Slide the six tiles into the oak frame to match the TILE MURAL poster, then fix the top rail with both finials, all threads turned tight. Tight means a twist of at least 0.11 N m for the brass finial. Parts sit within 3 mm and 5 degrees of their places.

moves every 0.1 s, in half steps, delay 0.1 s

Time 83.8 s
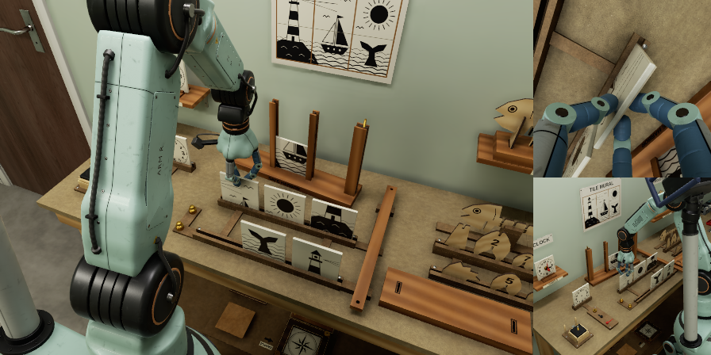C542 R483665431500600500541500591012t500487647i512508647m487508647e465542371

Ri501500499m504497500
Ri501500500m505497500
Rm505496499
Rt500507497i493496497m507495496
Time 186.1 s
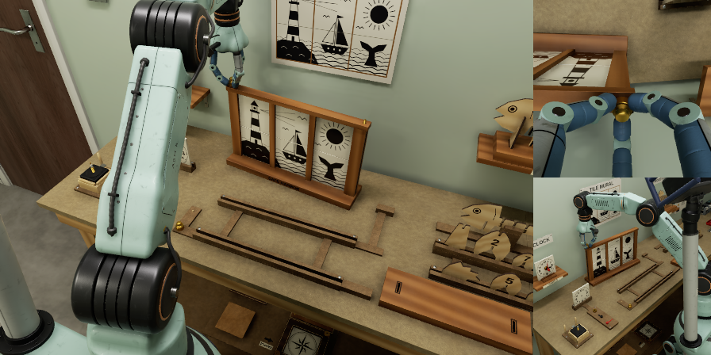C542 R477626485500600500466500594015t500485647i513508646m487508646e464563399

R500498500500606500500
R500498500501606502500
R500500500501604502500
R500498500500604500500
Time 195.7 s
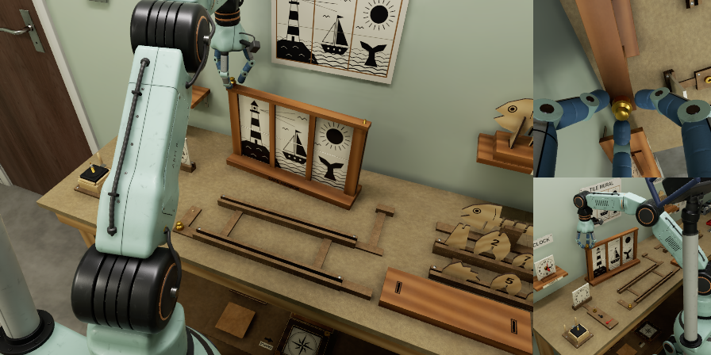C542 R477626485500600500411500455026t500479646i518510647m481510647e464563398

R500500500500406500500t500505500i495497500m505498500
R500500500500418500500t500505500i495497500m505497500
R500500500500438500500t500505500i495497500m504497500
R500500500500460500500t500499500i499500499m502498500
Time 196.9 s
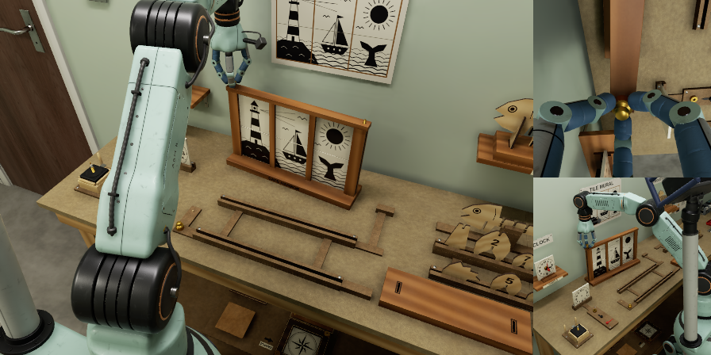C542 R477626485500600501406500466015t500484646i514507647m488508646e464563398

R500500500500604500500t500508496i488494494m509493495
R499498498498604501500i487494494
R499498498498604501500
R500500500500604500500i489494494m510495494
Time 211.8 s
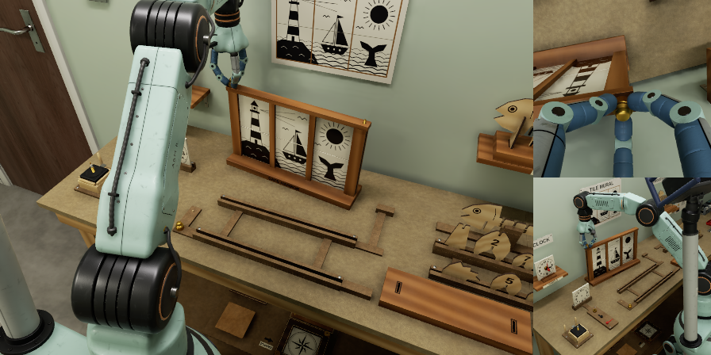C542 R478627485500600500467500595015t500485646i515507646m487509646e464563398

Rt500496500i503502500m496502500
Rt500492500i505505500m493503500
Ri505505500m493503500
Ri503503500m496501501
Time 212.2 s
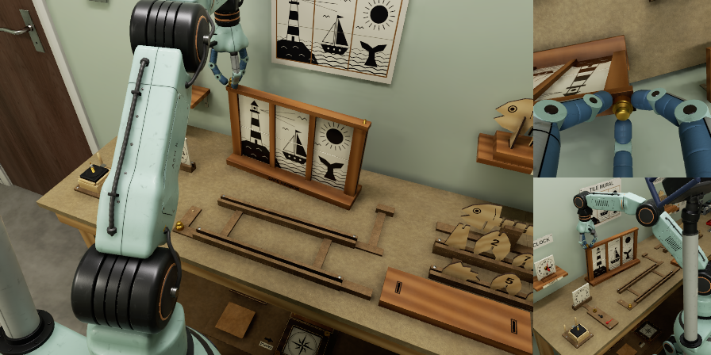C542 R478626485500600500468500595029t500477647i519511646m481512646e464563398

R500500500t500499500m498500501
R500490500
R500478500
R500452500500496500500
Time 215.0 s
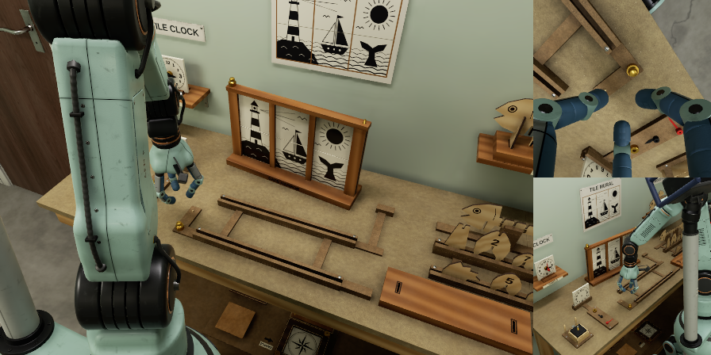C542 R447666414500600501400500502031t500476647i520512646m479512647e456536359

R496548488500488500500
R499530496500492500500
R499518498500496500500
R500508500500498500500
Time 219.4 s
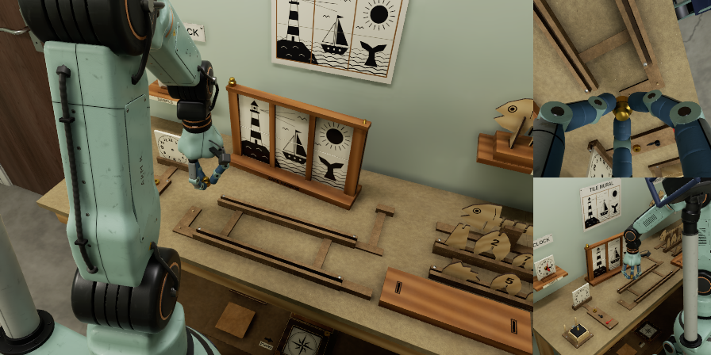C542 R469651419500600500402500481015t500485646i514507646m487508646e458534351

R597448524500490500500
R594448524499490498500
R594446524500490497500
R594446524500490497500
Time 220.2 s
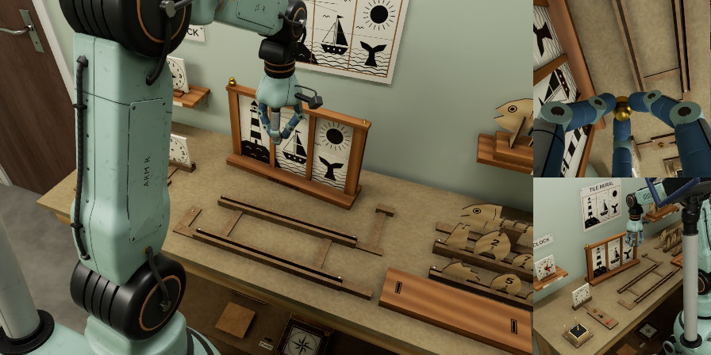C542 R511627428500600500406500466015t500485646i514507646m487507646e466537359

R595448523502490499500
R594456524499490498500
R591464523499490498500
R588478523502490499500
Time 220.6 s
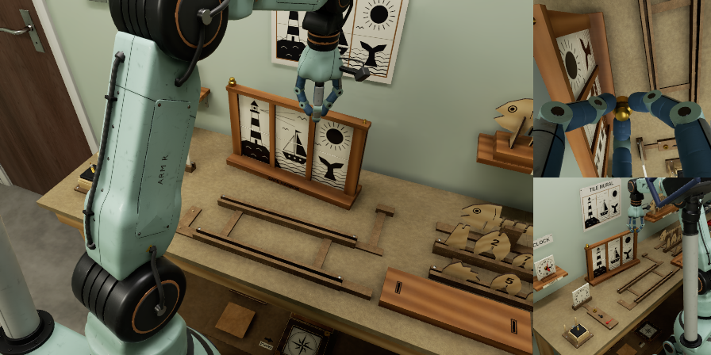C542 R531617433499600500409499459015t500485646i514507646m487507646e476543367

R586492520502490499500
R579504518500492500500
R572512518499494498500
R558516516500494497500
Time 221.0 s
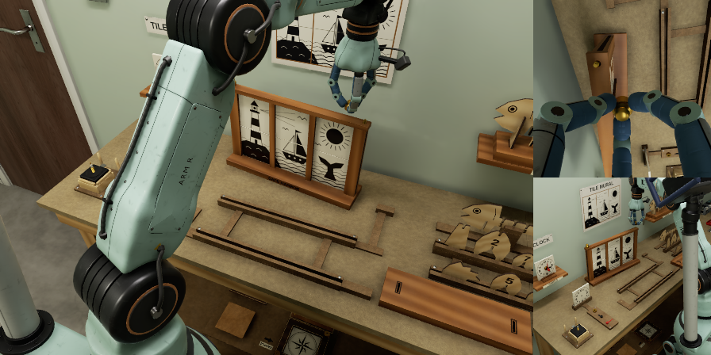C542 R549617437499600500412499453015t500485646i514507646m487507646e488552375

R544516512
R528512507502498499500
R515508503500498500500
hold
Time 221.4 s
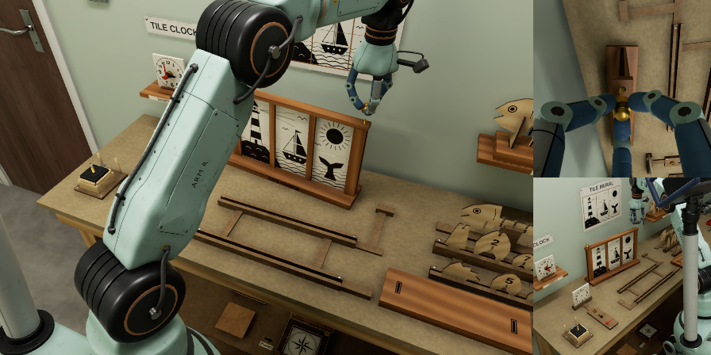C542 R556619438500600500413500451015t500485646i514507646m487507646e493558378

hold
R500500500
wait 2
R499504498
R499508498
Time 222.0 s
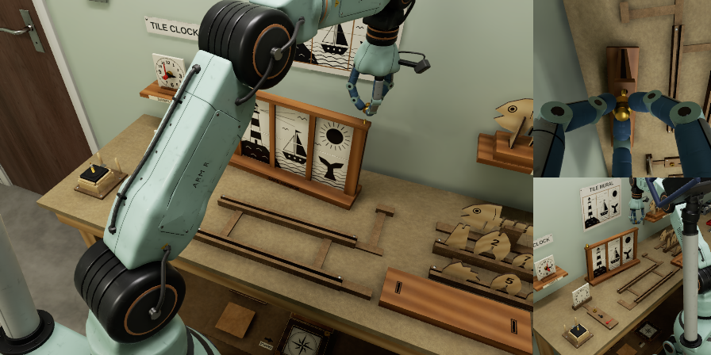C542 R556620438500600500413500451015t500485646i514507646m487507646e493558378

R499510498
R500510500
R500510500
R499510498
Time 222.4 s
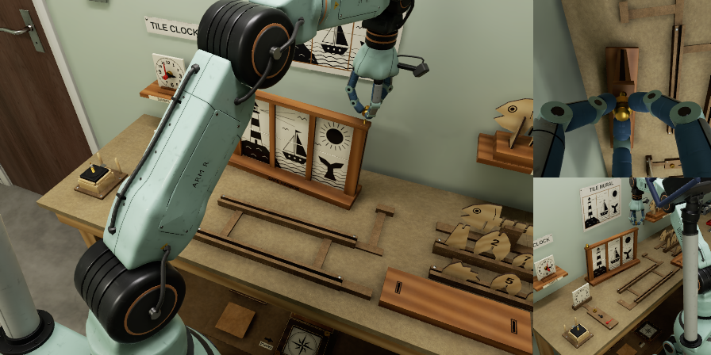C542 R556622438500600500413500451015t500485646i514507646m487507646e493557378

R499510498
R500508500
R500508500
R500510500
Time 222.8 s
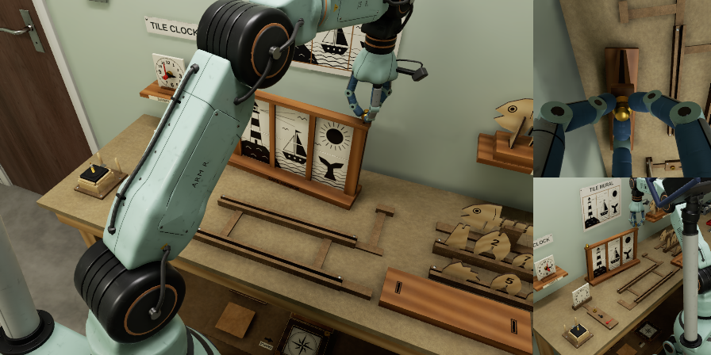C542 R556624438500600500413500451015t500485646i514507646m487507646e493557378

R500510500
R500508500
R500506500
R500504500
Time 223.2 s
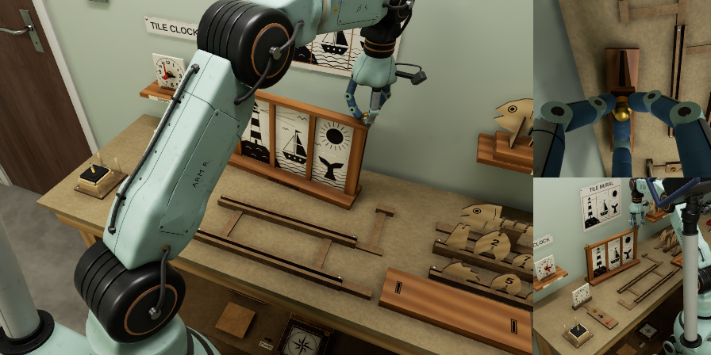C542 R556626438500600500413500451015t500485646i514507646m486507646e493557378

hold
hold
R500504500500506500500
R500506500500516500500
R500506500500536500500
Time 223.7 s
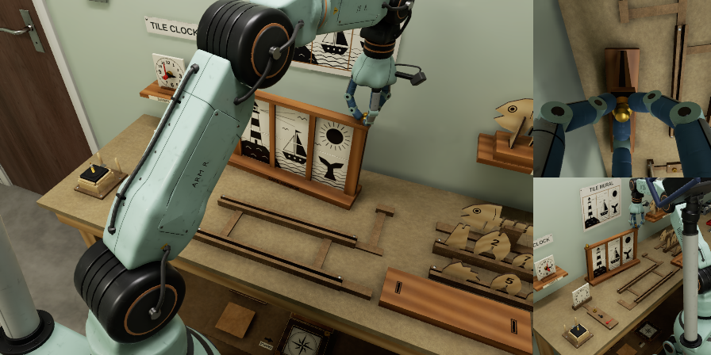C542 R556626438500600500411500454015t500485646i513507646m486507646e493557378

R500504500500560500500t500509495i491495495
R500504500500580500500
R500504500498598501500
R500504500498608501500
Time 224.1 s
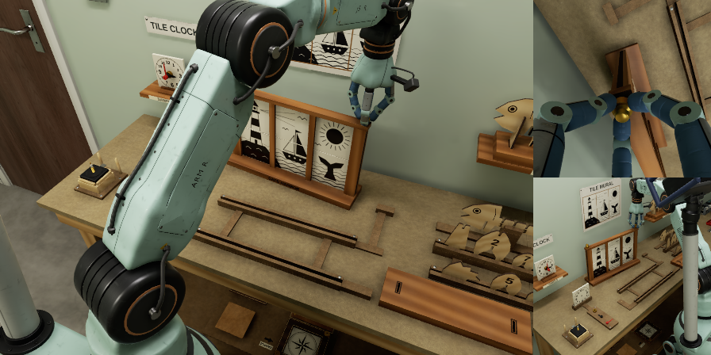C542 R556626438500600500400500501014t500485646i514507646m486508646e493557378

R500504500500612500500
R500504500500614500500
R500504500501612502500i490496496m509493495
R500504500500612503500
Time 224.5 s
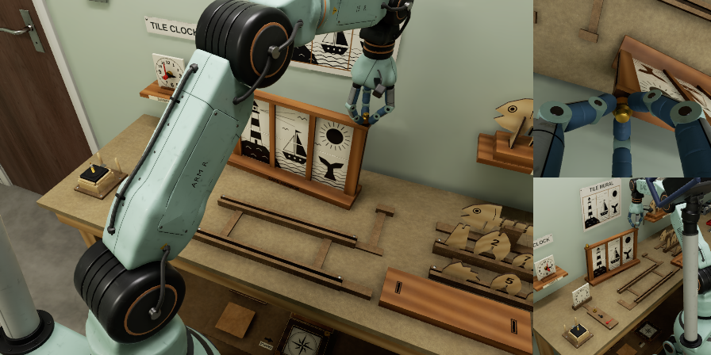C542 R556626438500600500433500575014t500485646i514507646m487508646e493557378

R500502500498612501500
R501504502498612501500
R500504500500612500500
R500502500500612500500
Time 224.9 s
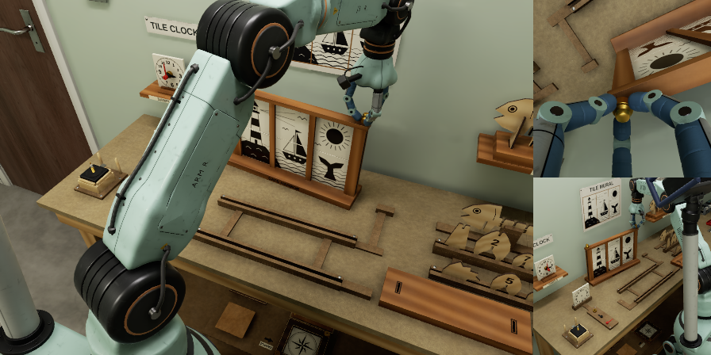C542 R556626438500600500511500599014t500485646i514507646m487507646e493557378

R501502502500612500500
R501504502500612500500
R500502500500610500500
R502502499500610503500
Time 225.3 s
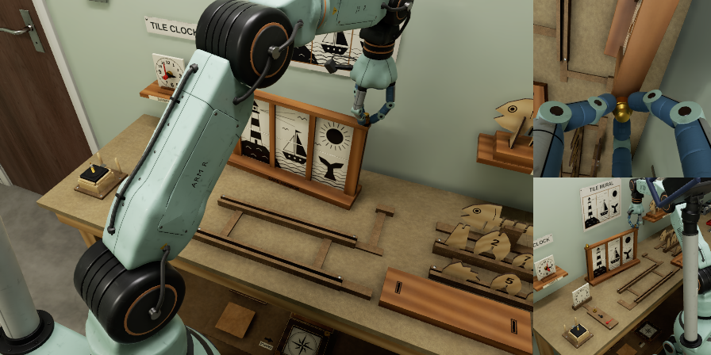C542 R556626438501600500581499559015t500485646i514507646m487507646e493557378

R503504500500612503500
R503502500500610500500
R500502500500610500500
R500502500500612500500
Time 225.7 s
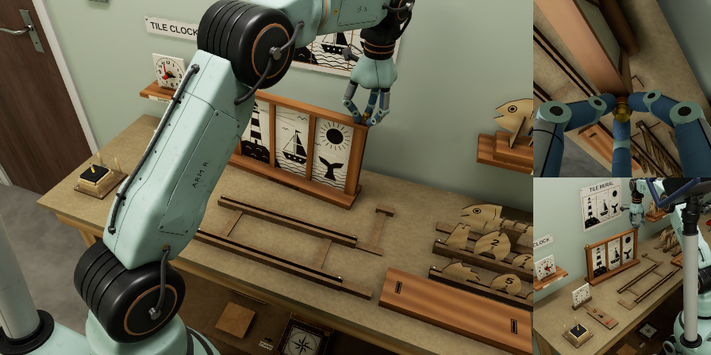C542 R556626438500600500598500479015t500485646i514507646m487507646e493557378

R502502499500612500500
R502502499500610500500
R502502499498612501500
R502502499498612501500
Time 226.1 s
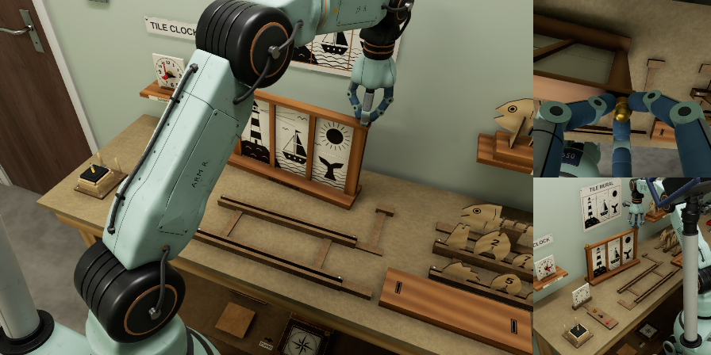C542 R556626438500600501550500414014t500485646i514507646m487507646e493557378

R502502499500612500500
R500502500500602500500
R500502500500590500500
R502502499498570501500t500505498i495498498m505497498
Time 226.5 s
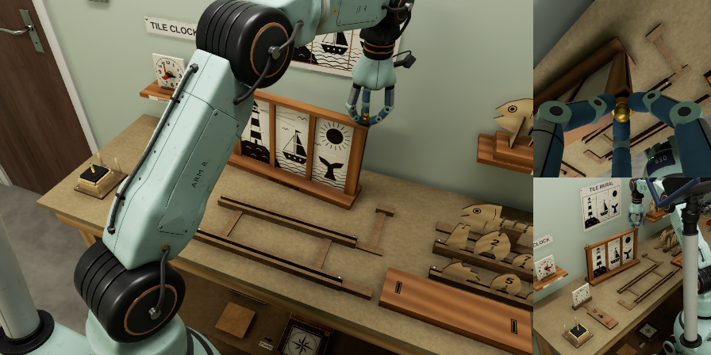C542 R556626438500600501474501403014t500485646i514507646m486507646e493557378

R502502499498546501500t500499500i500499500m501500500
R500502500500526500500t500498500i502501500m498501500
R500502500t500496500i504502500m497502500
R500500500500502500500t500496500i504503500m496502500
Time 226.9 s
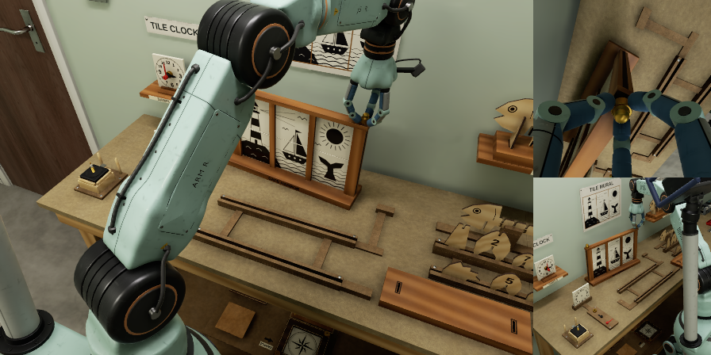C542 R556627438500600500446500416018t500483646i515507646m485508647e493557378

Rm497501500
Rt500498500i502502500m497502500
R501498502500494500500
R501496502500484500500t500499500i501501500
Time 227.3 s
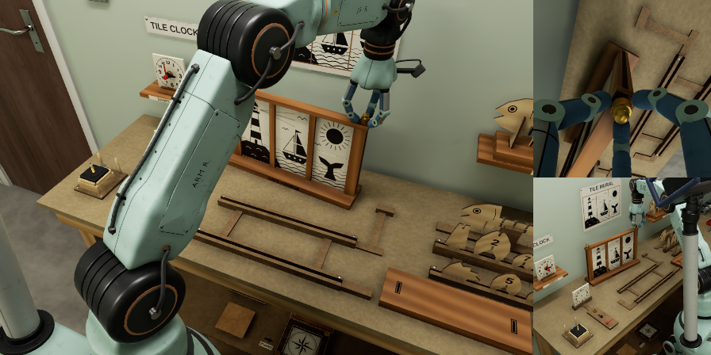C542 R556627438500600500446500416026t500479646i518510646m481510647e493558378

R500496500500466500500
R500498500502446499500
R500500500502424499500t500499500
R500500500500408500500
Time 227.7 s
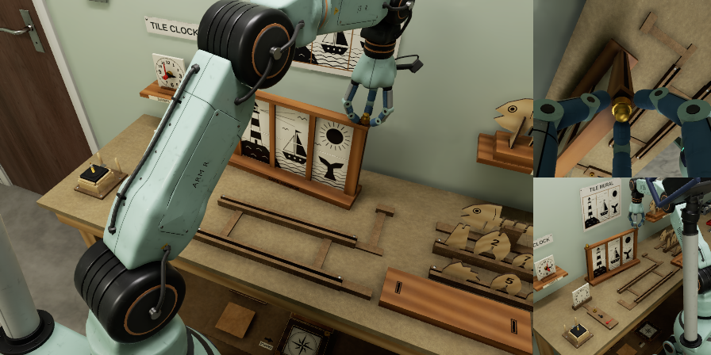C542 R556626438500600501475501403028t500478646i519511646m480511647e493557378

R500500500500398500500
R500500500500396500500
R500500500502396499500
R500500500502396499500
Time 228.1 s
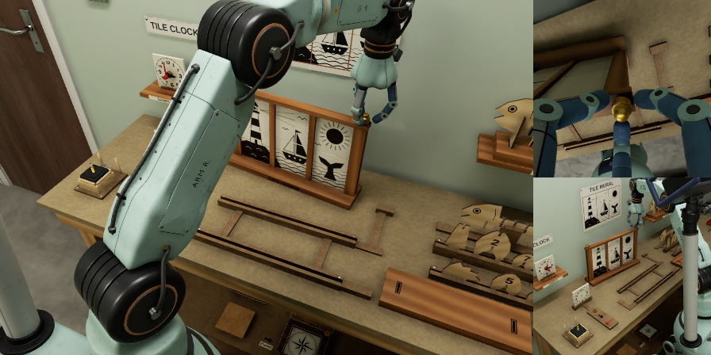C542 R556626438500600500549500413029t500478646i519511646m480511647e493557378

R500500500500396500500
R500500500500396500500
R500500500500396500500
R500500500500396500500
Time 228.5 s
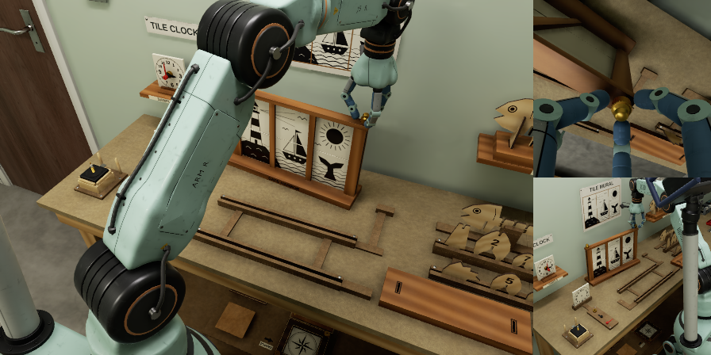C542 R556626438500600500596500473029t500478646i519511646m480511647e493557378

R500500500500396500500
R500500500500396500500
R500500500502396499500
R500500500502396499500
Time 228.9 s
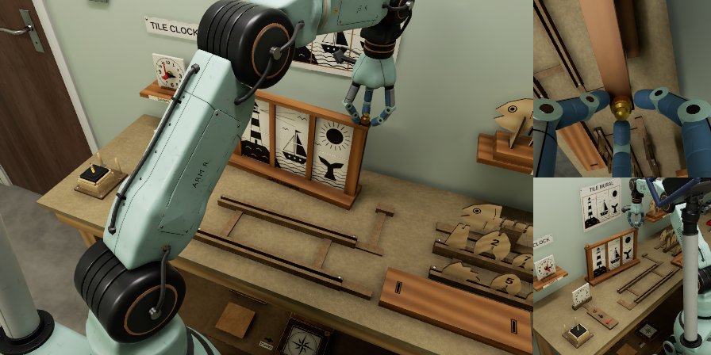C542 R556626438500600500588500548029t500478646i519511646m480511647e493557378

R500500500500396500500
R500500500500396500500
R501500502500396500500
R500500500500394500500
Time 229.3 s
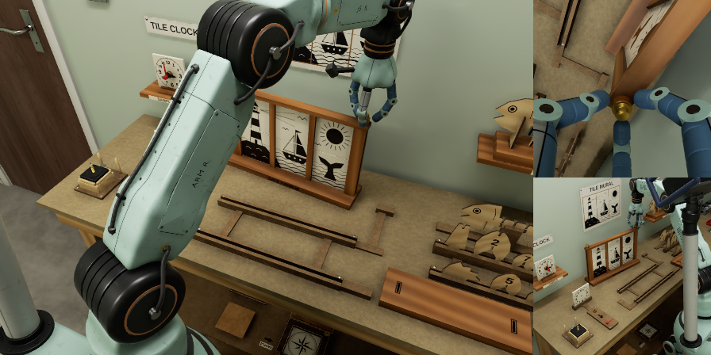C542 R556626438500600501528500596029t500478646i519511646m480511647e493557378

R500502500500396500500
R500500500502396499500
R500500500502396499500
R500500500499394498500
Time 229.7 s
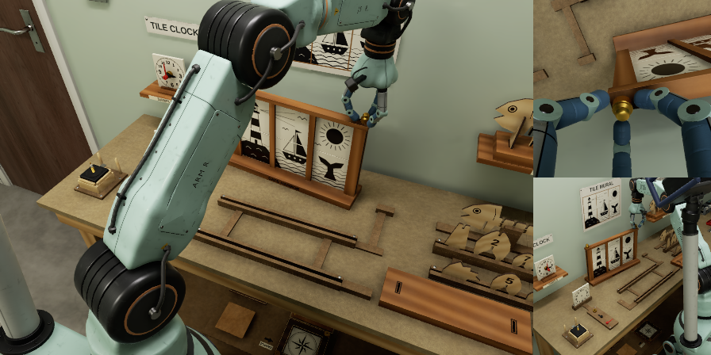C542 R556626438500600501452499588029t500478646i519511646m480511647e493557378

R500500500499396498500
R500500500500396500500
R500500500500396500500t500504500i496498500m504498500
R500500500502396499500
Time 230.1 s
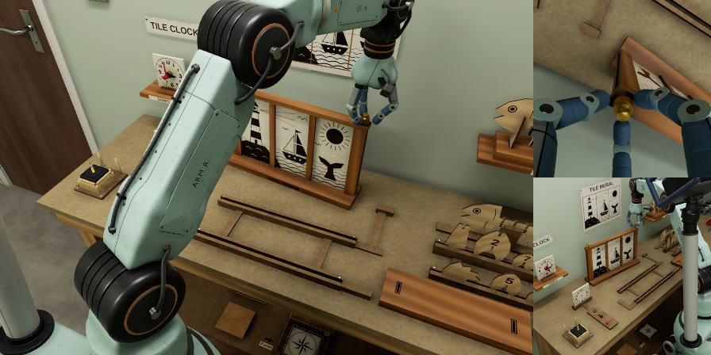C542 R556626438500600500404500528028t500478646i519511646m481511647e493558378

R500500500502402499500i496498500m504498500
R500500500500416500500t500504500i496498500m505498500
R500500500500434500500i496498500m505498500
R500500500500456500500t500504501i496498500m501500500
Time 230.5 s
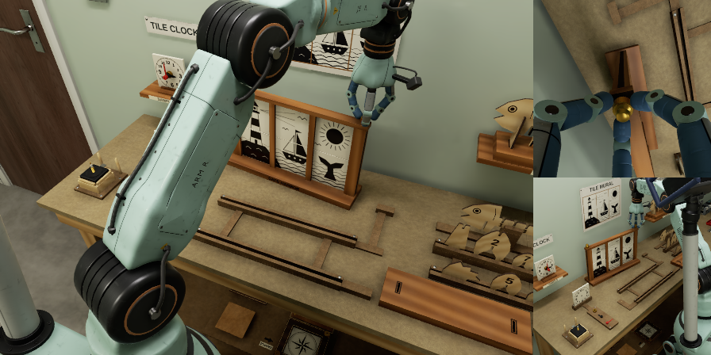C542 R556626438500600500408500462018t500483646i515508647m485509647e493558378

Rt500504501i500500499
R500500500500506500500t500501499i497498498m504498498
R500500500500532500500t500504497i493495496m509495496
R500500500500556500500t500507496i489493495m513492494
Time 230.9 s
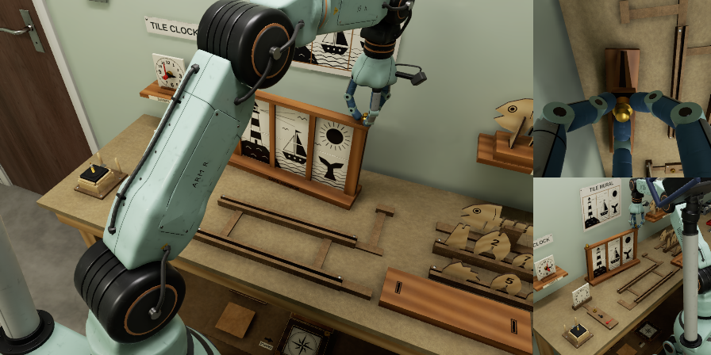C542 R556626438500600500411500454017t500484647i514509646m486509647e493557378

R500500500500576500500t500508496i488494494m513492493
R500500500500592500500
R502500499500602500500m511492494
R500500500500604500500
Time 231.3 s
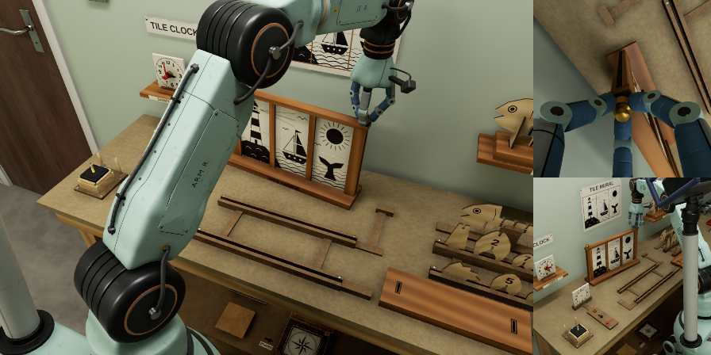C542 R556626438500600500401500513015t500485646i514507646m487508647e493557378

R500500500498604501500
R500498500498604501500
R501498502500604500500
R500500500500604500500
